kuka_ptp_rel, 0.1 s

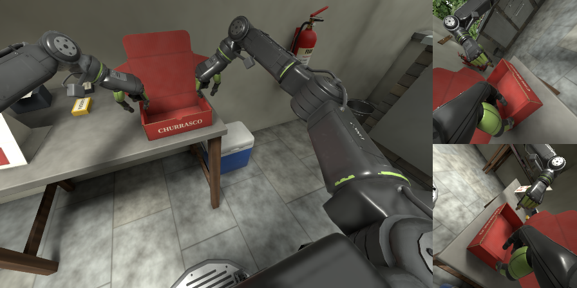R joints 91 32 -68 50 108 -84 -76, 632 -210 113, 25 0 -97, 0 100 0, 16, tips 15 25 124, 15 69 125, 6 43 71, -10 40 64, -22 39 58. L joints 101 17 -92 53 121 -65 -64, 630 36 113, 27 0 -96, 0 100 0, 15, tips 15 -26 124, 15 -68 125, 7 -43 71, -10 -41 62, -22 -40 56. Torso joints 233. Base. Camera 98 -31 424, 64 -26 -72, -38 -93 0

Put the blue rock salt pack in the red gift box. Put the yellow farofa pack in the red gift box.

R: PTP_REL {A1 0.00, A2 0.03, A3 0.00, A4 0.08, A5 0.00, A6 0.01, A7 0.04}
R: SET_middle({middle_x 0.5, middle_y -0.1, middle_z 1.1})
L: GRIP(15.5)
L: SET_middle({middle_x 0.0, middle_y 0.2, middle_z 1.2})
L: SET_little({little_x -0.2, little_y 0.0, little_z 1.3})
